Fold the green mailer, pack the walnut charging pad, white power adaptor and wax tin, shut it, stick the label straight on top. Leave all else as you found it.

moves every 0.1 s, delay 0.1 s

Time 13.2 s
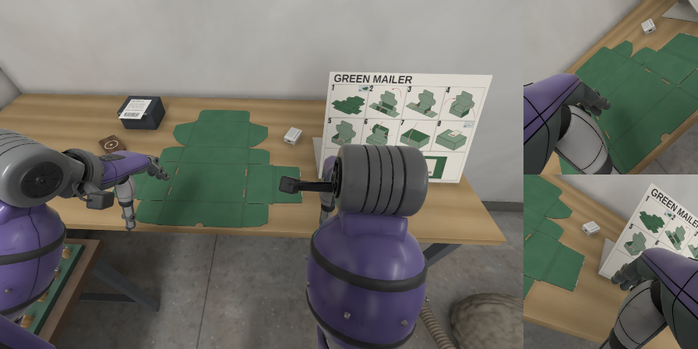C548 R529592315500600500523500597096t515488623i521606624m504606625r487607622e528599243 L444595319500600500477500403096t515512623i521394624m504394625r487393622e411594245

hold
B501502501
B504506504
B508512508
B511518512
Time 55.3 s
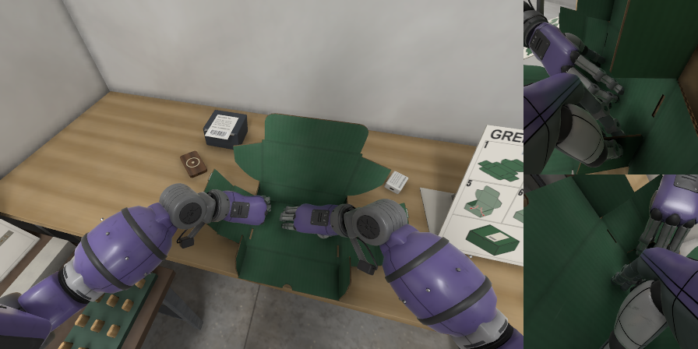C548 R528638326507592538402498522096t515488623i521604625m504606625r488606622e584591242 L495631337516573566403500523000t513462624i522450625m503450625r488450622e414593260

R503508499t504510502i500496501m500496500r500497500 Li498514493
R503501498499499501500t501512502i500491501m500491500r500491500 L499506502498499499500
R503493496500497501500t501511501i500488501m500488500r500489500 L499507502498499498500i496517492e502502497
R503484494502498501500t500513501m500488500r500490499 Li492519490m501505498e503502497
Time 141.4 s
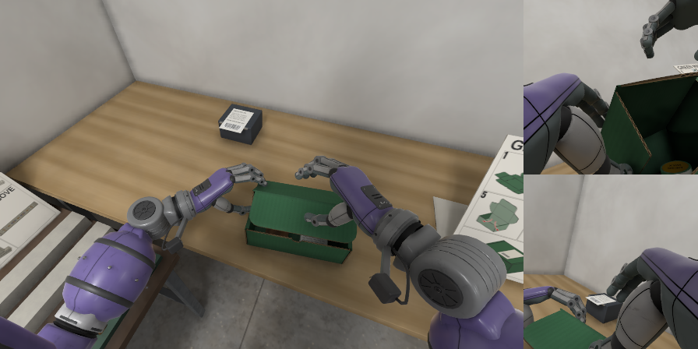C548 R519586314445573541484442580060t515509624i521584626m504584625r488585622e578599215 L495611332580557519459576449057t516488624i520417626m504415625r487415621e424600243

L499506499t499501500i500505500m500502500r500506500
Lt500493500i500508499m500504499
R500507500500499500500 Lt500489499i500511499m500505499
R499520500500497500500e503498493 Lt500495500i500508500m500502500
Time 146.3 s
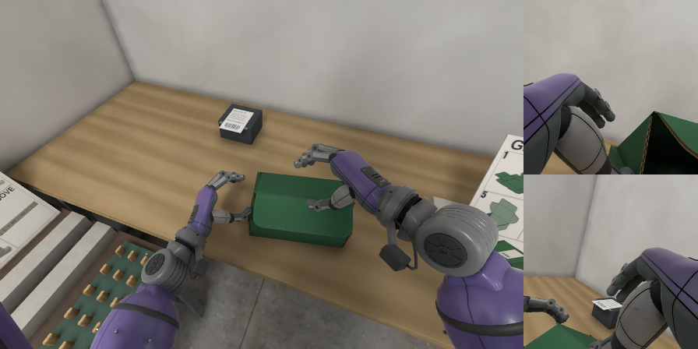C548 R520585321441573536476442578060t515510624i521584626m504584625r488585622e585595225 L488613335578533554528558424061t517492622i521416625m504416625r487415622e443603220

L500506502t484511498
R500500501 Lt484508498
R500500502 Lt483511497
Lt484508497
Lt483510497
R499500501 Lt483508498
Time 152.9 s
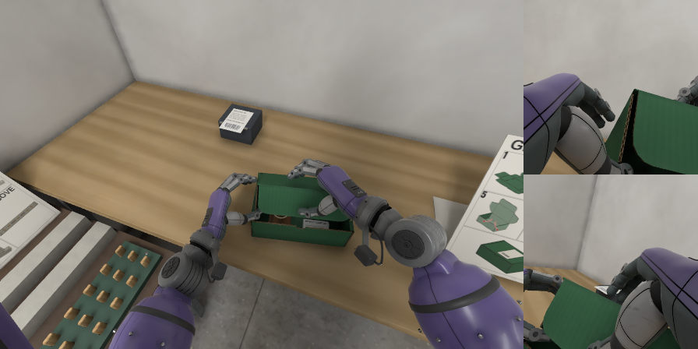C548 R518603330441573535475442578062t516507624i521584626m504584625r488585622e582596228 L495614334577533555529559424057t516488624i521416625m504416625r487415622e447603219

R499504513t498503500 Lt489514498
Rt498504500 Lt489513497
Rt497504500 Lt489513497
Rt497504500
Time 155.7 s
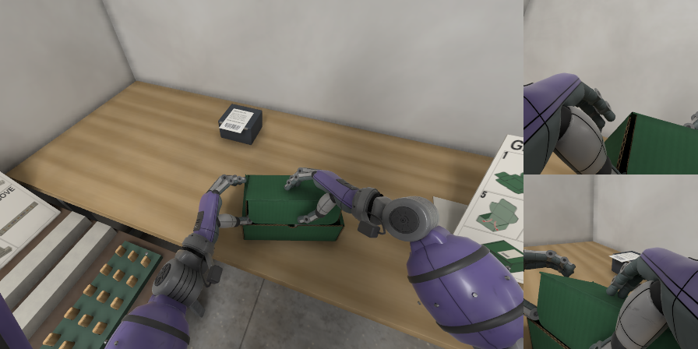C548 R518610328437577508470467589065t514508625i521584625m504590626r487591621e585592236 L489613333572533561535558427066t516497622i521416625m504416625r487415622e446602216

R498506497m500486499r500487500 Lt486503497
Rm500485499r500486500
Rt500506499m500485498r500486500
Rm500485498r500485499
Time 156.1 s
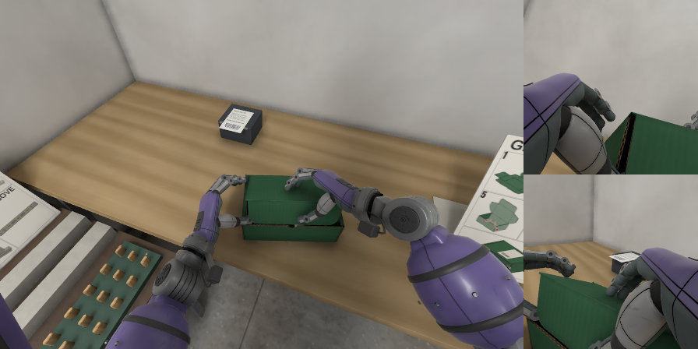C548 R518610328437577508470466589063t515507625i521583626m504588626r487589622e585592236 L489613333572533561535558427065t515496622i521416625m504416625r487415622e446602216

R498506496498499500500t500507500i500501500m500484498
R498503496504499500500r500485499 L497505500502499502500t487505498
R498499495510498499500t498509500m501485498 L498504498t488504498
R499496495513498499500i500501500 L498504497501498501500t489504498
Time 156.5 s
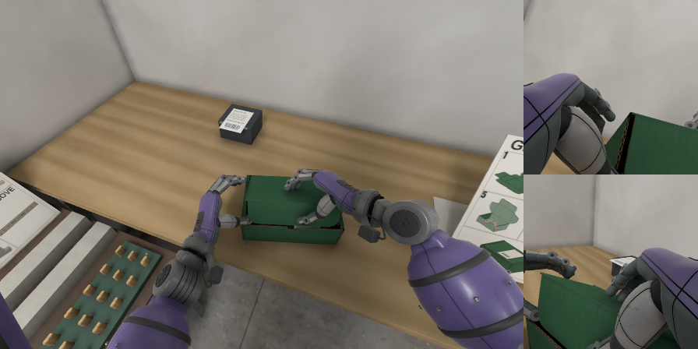C548 R518609327437577514469459586061t517506624i521584626m504581625r487580621e586593233 L489613333571534562536559427065t513496622i521416625m504416625r487415622e447602215

R499494496514499499500t497510500 L498503496
R500493498514499499500m500495499r501496500 L498502494t491507498e501498495
R500493498513499499500t497508499m500499499r500503501 L498502493t493506498e497498494
R500496499508499500500m500507501r500509501 L498502492e497497494
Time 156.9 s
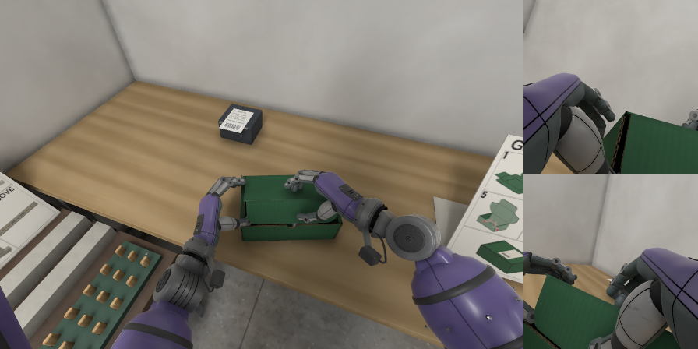C548 R518607326438573528467443575049t515514624i521584626m504573624r488574621e587593228 L489612331570534563537559428064t509495622i521416625m504416625r487415622e448601213

Rt498502499m500510501r500510500 L497502491t496506498e497497493
R500500501500500500500t498500500m500509501r500507500 L495503492t497507498e498497493
Rt498498500 L493503493t499508499e498497493
Rt498497501 L492503493t499509499
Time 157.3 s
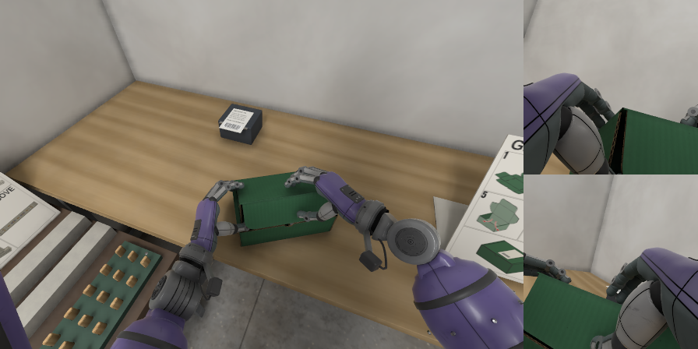C548 R518606326438572530467441573054t515514624i521584626m504583625r487584622e587593228 L488612328570533563537559428065t510496622i521416625m504416625r487415622e447600210

Rt498497500 L491502494
Rt498497500 L488501494t499504499
L486500495t499503499
Rt499498500 L484498495
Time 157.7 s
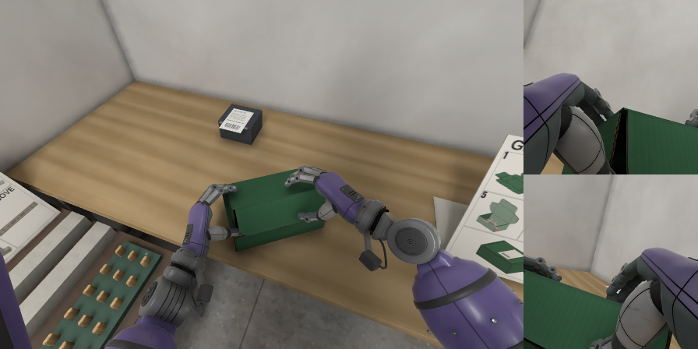C548 R518606326438572530467441573059t514510624i521584626m504584625r487585622e587593228 L483612325570533563537559428068t512499621i521416625m504416625r487415622e445599207

L485496495t499503499
L491497496t500501500
L497499499t500501500
Lt500502500
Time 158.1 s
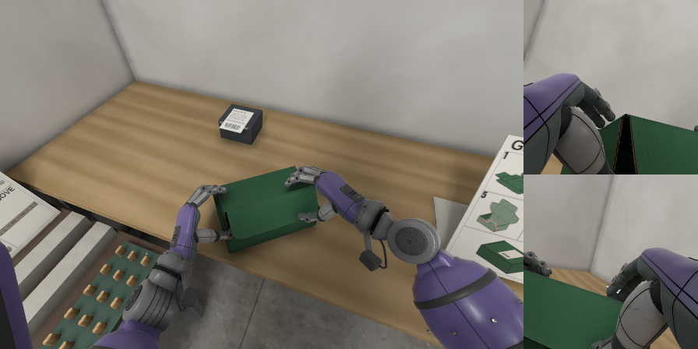C548 R518606326438572530467441573060t514509624i521584626m504584625r487585622e587593228 L479611324570534563537559428070t512501621i521416625m504416625r487415622e442597206

Rt501500500 Lt502493502
Lt503490503
Lt503490502
Lt502493501
hold
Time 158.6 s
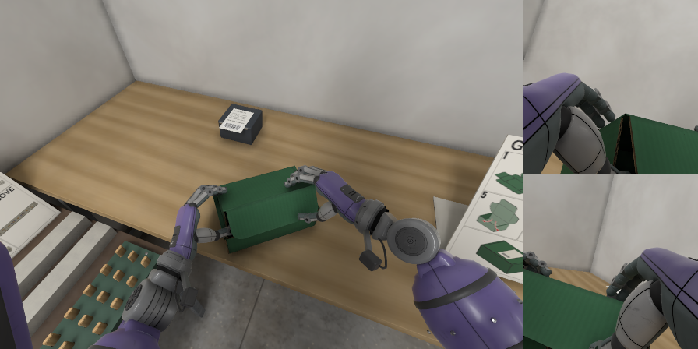C548 R518606326438572530467441573060t515509624i521584626m504584625r487585622e587593228 L480611324570534563536559428061t515492624i521416625m504416625r487415622e442597206

Lt500504501i500493500m500493500r500494500
Lt500512501i500488500m500488500r500488500
Lt500519499i500484500m500484500r500484500
Lt500513499i499491500m500488500
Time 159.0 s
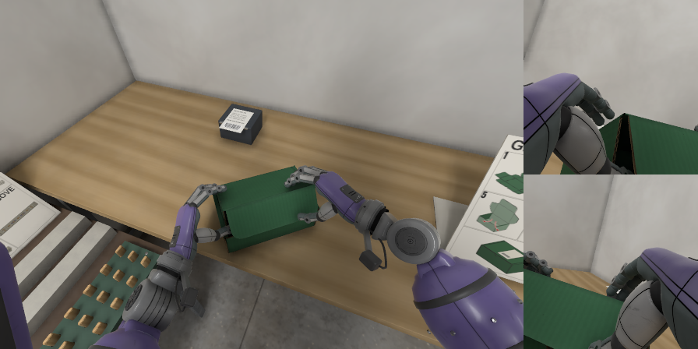C548 R518606326438572530467441573060t515509624i521584626m504584625r487585622e587593228 L480611324570534563537559428078t516499625i521406626m504407625r487406622e442597206

Li499495500
Li500498500
hold
Lt500499500
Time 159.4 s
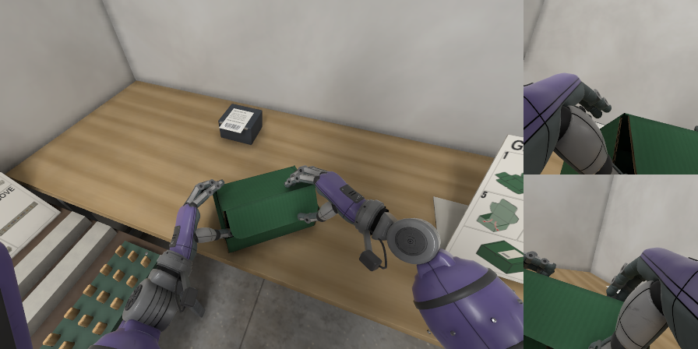C548 R518606326438572530467441573060t515509624i521584626m504584625r487585622e587593228 L480611324570534563536559428096t515509624i521398625m504398625r487398622e442597206

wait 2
L500500500
L500499500
L500498500
L500498500
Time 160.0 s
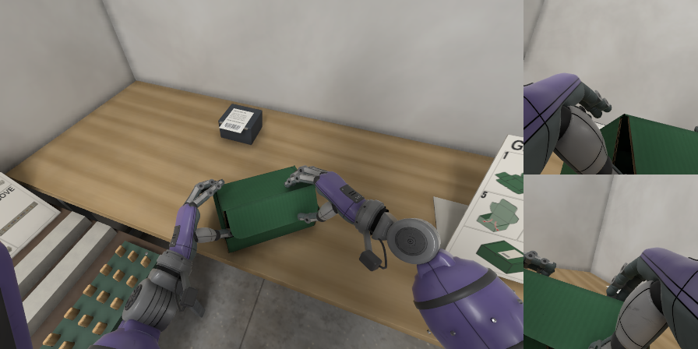C548 R518606326438572530467441573060t515509624i521584626m504584625r487585622e587593228 L480611324570534563536559428095t515508624i521398626m504398625r487398622e441597206

L500498500
L500498500
L499497498
L496497496
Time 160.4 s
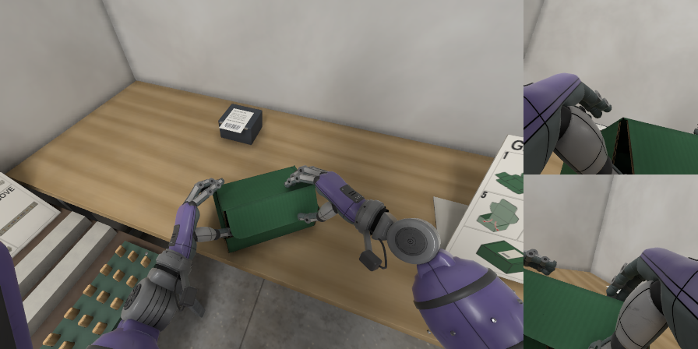C548 R518606326438572530467441573060t515509624i521584626m504584625r487585622e587593228 L479610324570534563536559428095t515508624i521398626m504398625r487398622e441597205

L493498494
L492498493
L491497492
Rt499500500 L490496493
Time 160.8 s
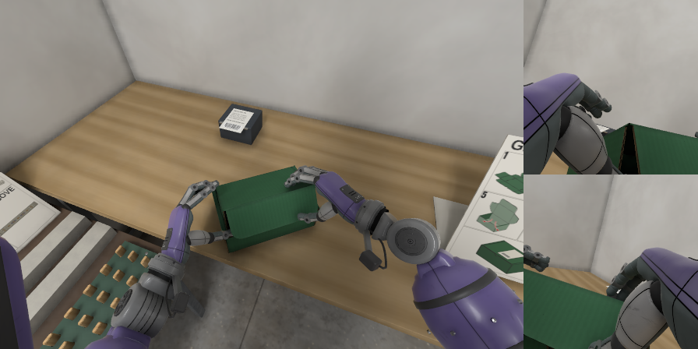C548 R518606326438572530467441573060t515509624i521584626m504584625r487585622e587593228 L476609321570534563536559428095t515508624i521398626m504398625r487398622e439595202

L488496493
L486495492
L487495493
hold
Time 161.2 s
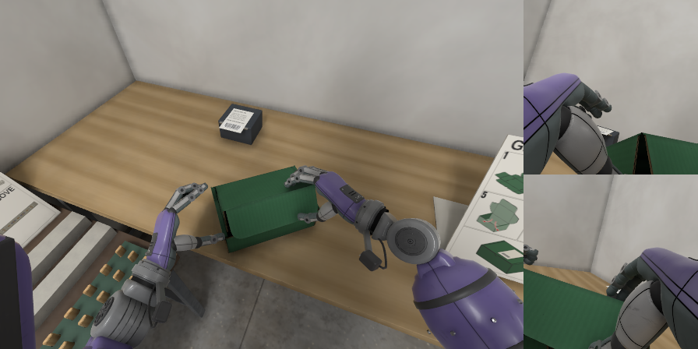C548 R518606326438572530467441573060t515509624i521584626m504584625r487585622e587593228 L471606317570534563536559428095t515508624i521398626m504398625r487398622e435592199

L499500499
hold
hold
L491498502500506505500t500493501i500502500m500505500r500504499
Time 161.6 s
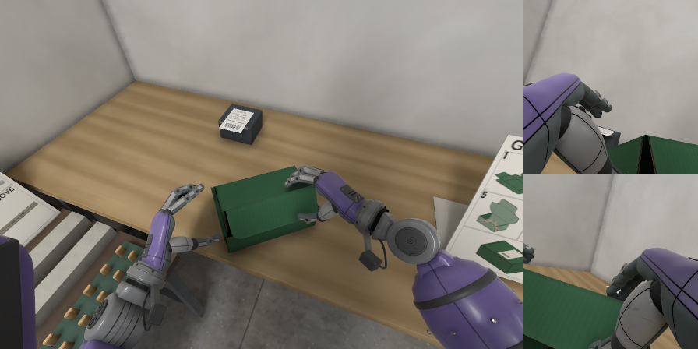C548 R518606326438572530467441573060t515509624i521584626m504584625r487585622e587593228 L470606317570534563536559428095t515508624i521398626m504398625r487398622e435592198

L481495505499512509500t500487501i500508500m500510500r500509499
L477494506499514510500t499487500i500508499m500512500r500511500
L478495506499514511500t499490500i500506499m500512500r500513500e446481524
Rt500501500 L482496510499514511500t500497500i500507499m500505500r500506500e454482529
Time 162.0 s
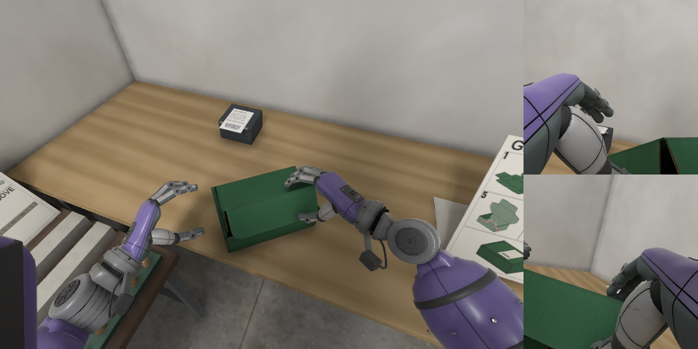C548 R518606326438572530467441573060t514509624i521584626m504584625r487585622e587593228 L462605318575545549513562423070t515494625i521408626m504411625r487410622e411586207

L486497516499514511500t500497500i500504500m500505500r500505500
L490499525499514511500i500504500
Rt500501500 L494501530498514510500t500499500i500501500m500501500
L496502534499514510500t500493500i500505500m500502500
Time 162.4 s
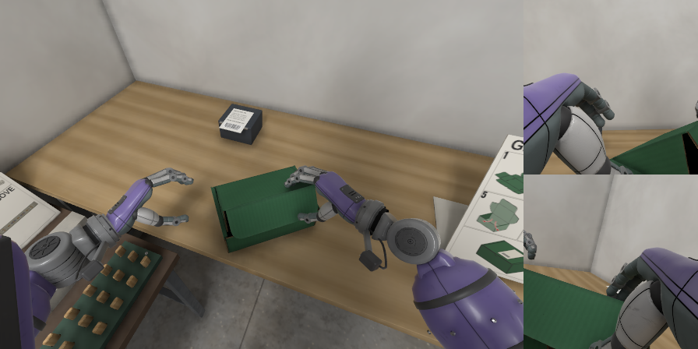C548 R518606326438572530467441573060t515509624i521584626m504584625r487585622e587593228 L457605328575558531486560421063t515492625i521413626m504415625r487415622e394578227

L498503536499514511500t500500499i500501500m500501500
L501503537499514511500t500493500i500504500m500503500
L505504535499513511500t500502500i500500499m500499500e496484557
Rt500501500 L513506534499513511500t500502500i500500499m500499500
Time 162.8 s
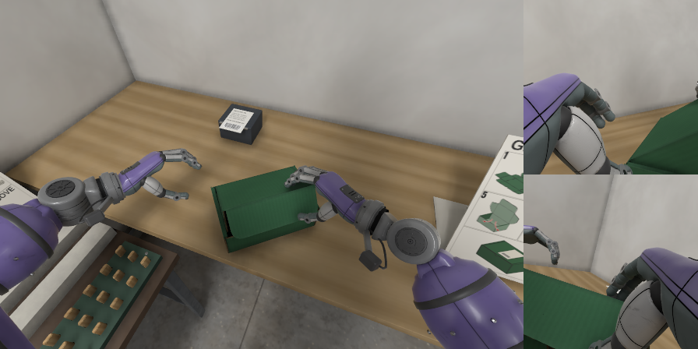C548 R518606326438572530467441574060t515509624i521584626m504584625r487585622e587593228 L458607343570570514460555426055t515487624i521417625m504417625r487415622e389572252

L521507533499513511500i500499500
L530509533499514512500
L537510532499513511500
L541510530500512510500
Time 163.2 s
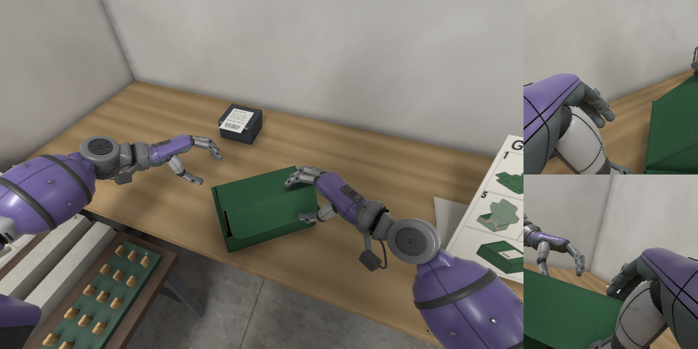C548 R518606326438572530467441574060t515509624i521584626m504584625r487585622e587593228 L469612356559581499438545436060t515490624i521416625m504416625r487415622e399572275

Rt501501500 L542511526500511509500
L542511522500508507500
L542512517500505504500
L542513512
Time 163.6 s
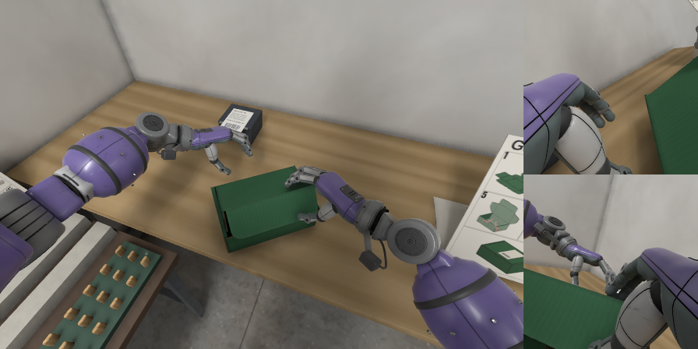C548 R518606326438572530467441574060t516509624i521584626m504584625r487585622e587593228 L487617366550586491426537444060t515490624i521416625m504415625r487415622e418574291

Rt500501500 L541513508e530504514
L537513503
L531511499
L523509495
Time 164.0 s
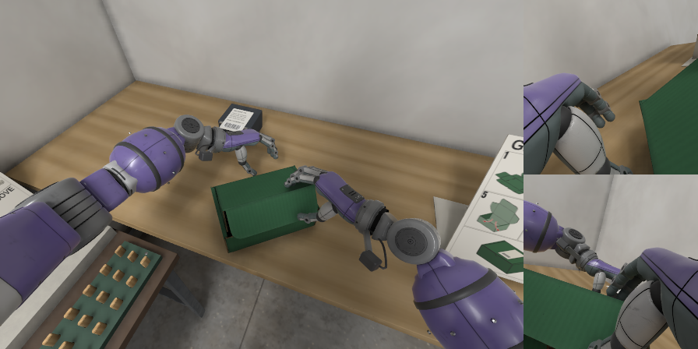C548 R518606326438572530467441573060t516509624i521584626m504584625r487585622e587593228 L503623367550586491425537445060t515490624i521416625m504415625r487415622e429576296

Rt499501501 L516507492
R498500504 L508505494
R497501507t499501500
R496501509
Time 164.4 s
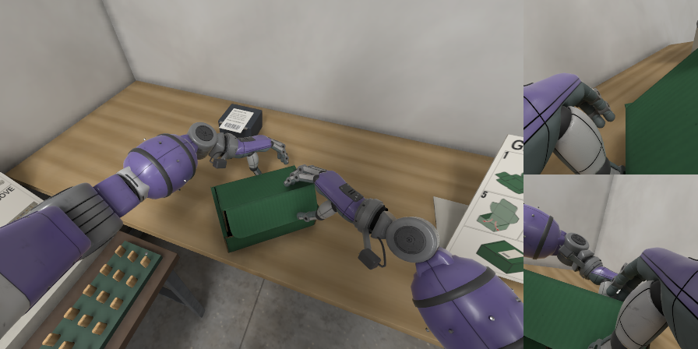C548 R517606328438572530467441573060t515509625i521584626m504584625r487585622e586593229 L507625366550586491425537445060t515490624i521416625m504415625r487415622e431578295

R496501510 L500500500
R496500511
R496500511t499503500
R496500510 Lt501501500
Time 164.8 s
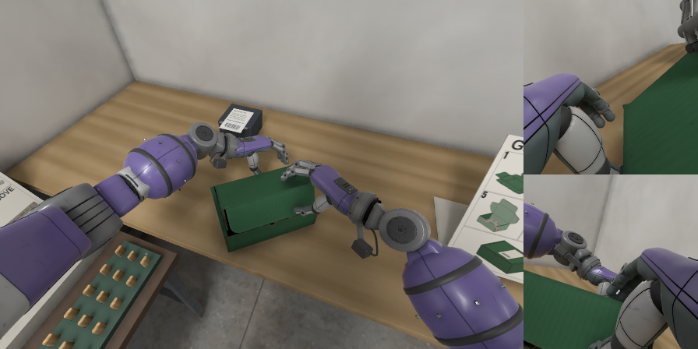C548 R516606332438572530467441574061t515508625i521584626m504584625r487585622e584594234 L507625365550586491425537445060t514490624i521416625m504415625r487415622e431578295

R497501509t499504500
R498501506
Lt502501501
Rt499505500
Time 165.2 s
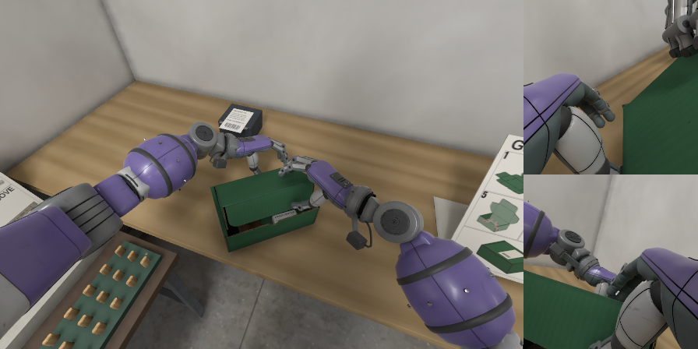C548 R515607334438572530467441574061t515508625i521584626m504584625r487585622e583594236 L507624366550586491425537445060t514490625i521416625m504415625r487415622e431578295

hold
R500501501499500500500t499505499 Lt503501500
R499505503495499498500
R498508506489499496500
R498510505486499495500t499503500 Lt504501500
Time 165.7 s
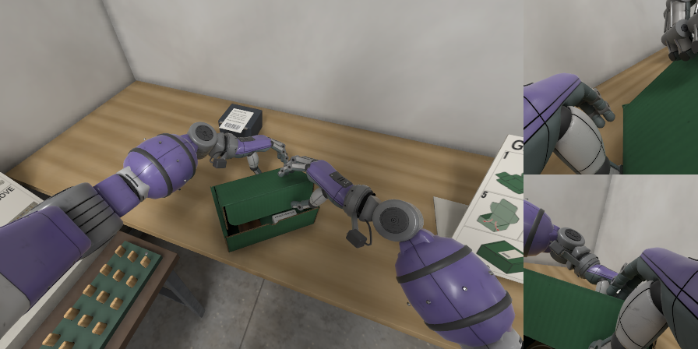C548 R515608335439575525465446576058t515511624i521584626m504584625r487585622e583593239 L507624366549586491425537445060t514490625i521416625m504415625r487415622e431578295

R499510503486499495500
R501508499488500495500t499501501
R502506496489500496500 Lt504502500
R502505493490500497500m499499501
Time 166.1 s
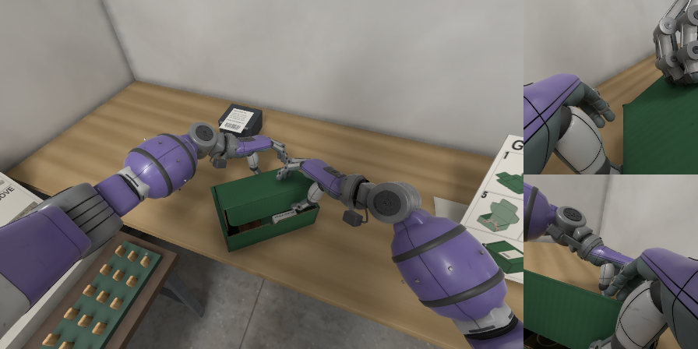C548 R515611335444583510461464585061t515509624i521584626m505586625r488587621e583591244 L507625366549586491425537445059t514490625i521416625m504415625r487415622e431578295

R503503492490500497500t500504500r499496500
R502506494488500495500m499497500
R501510497485500494500r499493500
R500513500484500494500t500504500m500496500r500492500
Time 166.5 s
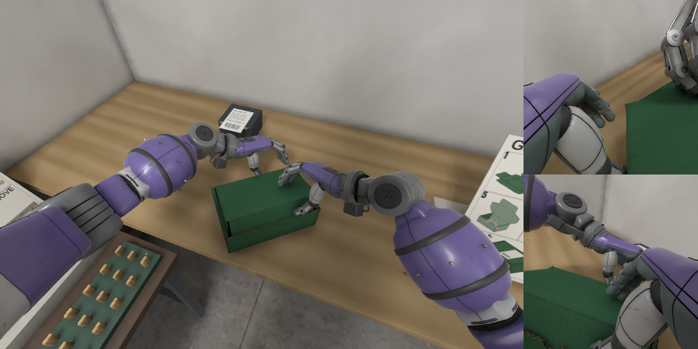C548 R516612333449586497459479589061t514509625i521584626m504586626r488589621e583589248 L507625365550586491425537445061t517491625i521416625m504415625r487415622e431578295

R500514501485500495500r499491500
R500511500489500496500m501500500r499491501 Lt501501499
Rt500506500m500501500r498491501
Rr498490501 Lt501501500
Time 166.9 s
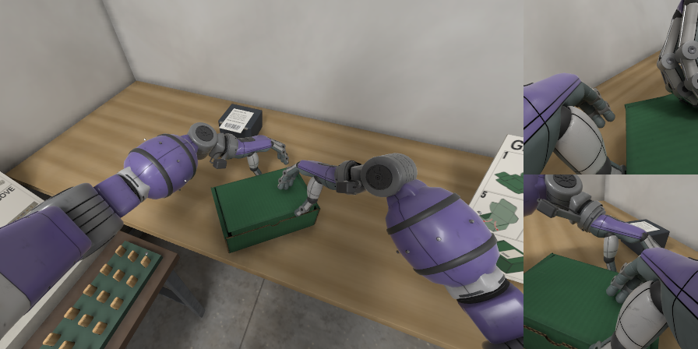C548 R516614334454588485459494591061t515507625i521584626m504583626r490588620e582587254 L507625366550586491425537445060t516491624i521416625m504415625r487415622e431578295

Rt500507499r497489501 Lt500501500
R500511496r496489502
R499506496m499501500r496488502
R499501495t500507500
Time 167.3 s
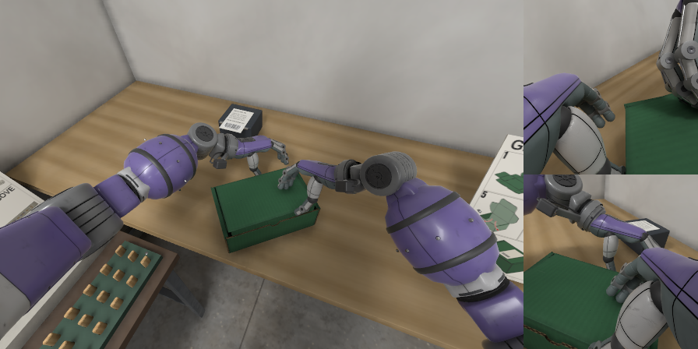C548 R516613333455588485459494591059t515510624i521584626m504584626r489589622e582586254 L507625365550586491425537445061t516491624i521416625m504415625r487415622e431578295

R500498492r496486501
R502495487t500502500 Lt499499501
R504495481t500496501r499491499
R505496477r500494499 Lt499499500
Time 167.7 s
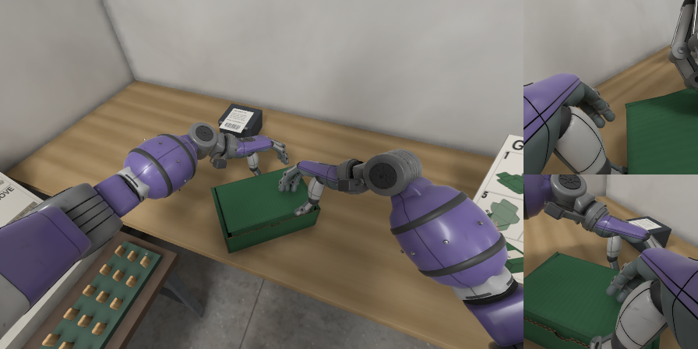C548 R517611328455588483459497591056t515514624i521584626m503584626r485576622e584586251 L507625365550586491425537445060t515491625i521416625m504415625r487415622e431578295

R506497476t500496500m501500500r500500499
R506499478r501508500
R504503487r502510500
R501506495r502508500
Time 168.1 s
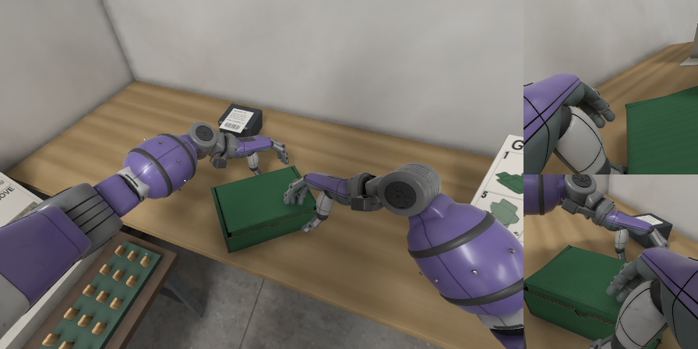C548 R519610320455588482459497591059t515510624i521584626m504584626r487580622e589587244 L507624366550586491426537445060t515491624i521416625m504415625r487415622e431578295

R500508499r501505500
R500510499r500505500
R499511499
R499512499r498505501
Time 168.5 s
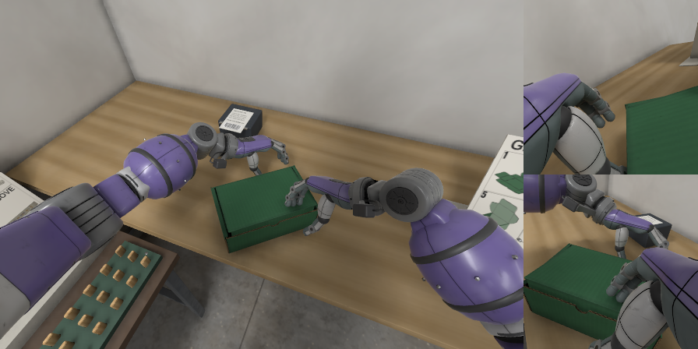C548 R519612320455588484459496591059t515510624i521584626m504584626r490582620e589587243 L507625366550586491425537445060t515491624i521416625m504415625r487415622e431578295

R499512498
R499514498
R499515498
R499516498
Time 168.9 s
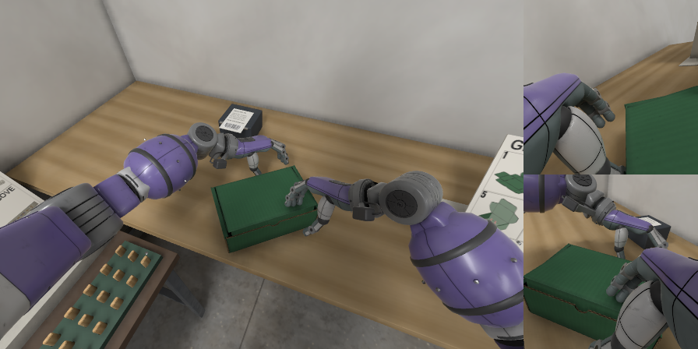C548 R519612320455588486459494591059t515510624i521584626m504584626r491582619e589588243 L507625366550586491425537445060t515491624i521416625m504415625r487415622e431578296

Rr495506503
hold
Rr494506504
Rr495507504
Rr494507504 L498499502
R499511498r494509504 L488495506
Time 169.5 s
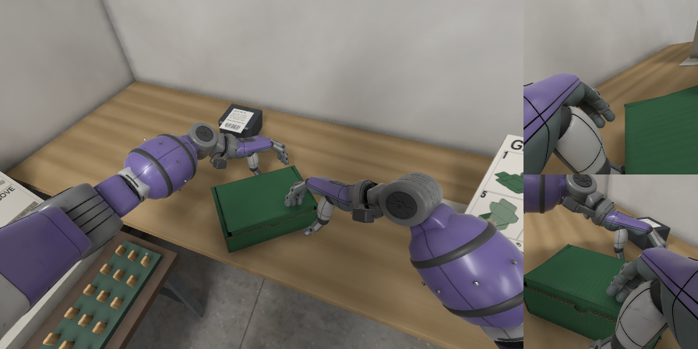C548 R519612320455588487459493591059t515510624i521584626m505584626r490581619e589588243 L507625366550586491425537445060t515491624i521416625m504415625r487415622e431578296

R499507498r493510504 L476490510499499499500
R498503499r492511504 L465486509498497498500
R498500499r492511503 L460486502497496498500
R499497499 L457487496496496497500
